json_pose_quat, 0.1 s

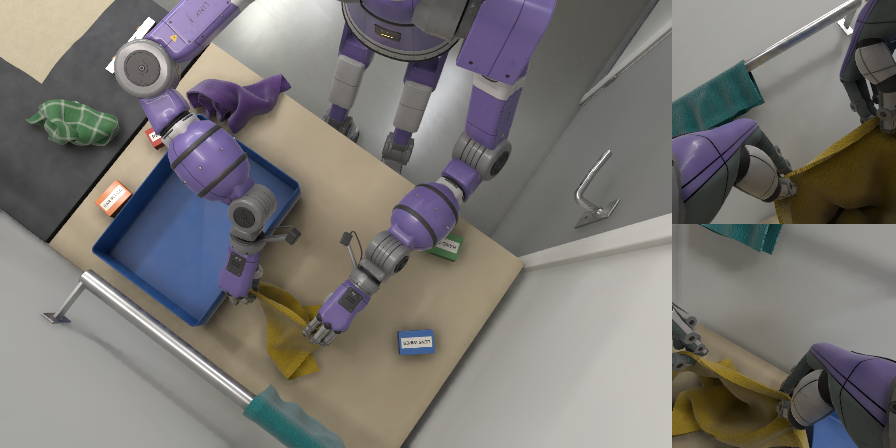R 600 -71 119, 17 18 -97, 98 -17 14, 0, tips 14 45 122, 19 59 126, 3 58 126, -12 51 122. L 633 69 118, 66 -29 -70, -69 14 -71, 0, tips 16 -37 126, 22 -54 127, 4 -51 126, -12 -47 122. Base. Camera 576 99 1302, -14 -5 -99, -36 93 0
{"right": {"position": [0.600, -0.071, 0.119], "rotation": [0.015, -0.754, -0.644, -0.126], "gripper": 0.000, "thumb": [0.014, 0.045, 0.122], "index": [0.019, 0.059, 0.126], "middle": [0.003, 0.058, 0.126], "ring": [-0.012, 0.051, 0.122]}, "left": {"position": [0.633, 0.069, 0.118], "rotation": [0.190, -0.559, 0.732, -0.340], "gripper": 0.000, "thumb": [0.016, -0.037, 0.126], "index": [0.022, -0.054, 0.127], "middle": [0.004, -0.051, 0.126], "ring": [-0.012, -0.047, 0.122]}, "base": [0.000, 0.000, 0.000]}

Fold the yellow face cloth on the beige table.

{"right": {"position": [0.600, -0.074, 0.119], "rotation": [0.014, -0.755, -0.643, -0.126], "thumb": [0.019, 0.067, 0.111], "index": [0.020, 0.039, 0.118], "middle": [0.004, 0.048, 0.121]}, "left": {"position": [0.634, 0.076, 0.117], "rotation": [0.191, -0.560, 0.732, -0.339], "gripper": 0.001, "thumb": [0.015, -0.045, 0.123], "index": [0.021, -0.047, 0.125], "middle": [0.004, -0.049, 0.124]}}
